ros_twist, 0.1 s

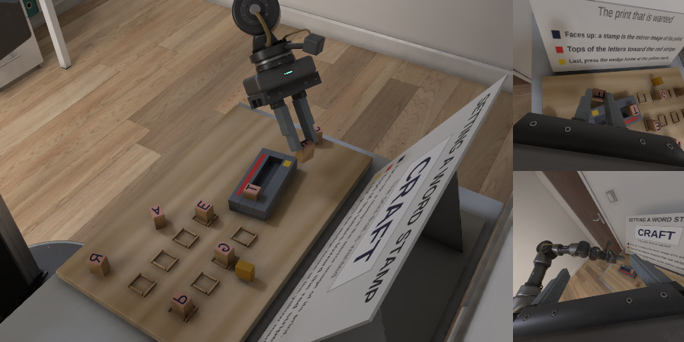R 401 -77 478, 57 75 -33, 67 -66 -34, 110. L 640 166 107, 50 -37 -78, -51 -86 8, 23. Camera 836 -460 680, -29 65 -70, 92 38 -3

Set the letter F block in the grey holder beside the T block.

right_twist: {linear: {x: 0.000, y: 0.000, z: 0.000}, angular: {x: 0.00, y: 0.00, z: 0.00}}
right_gripper: {position: 0.110}
left_twist: {linear: {x: -0.077, y: -0.088, z: -0.002}, angular: {x: -0.03, y: 0.08, z: -1.63}}
left_gripper: {position: 0.000}
